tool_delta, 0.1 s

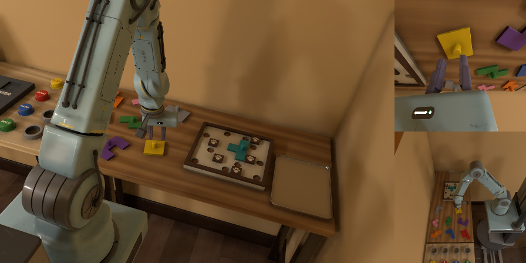R -90 670 758, -1 100 1, -100 -1 2, 28. Base. Camera 726, 5 65 76, 100 -7 0

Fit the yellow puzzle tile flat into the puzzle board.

R500507502500500502500 B500500500
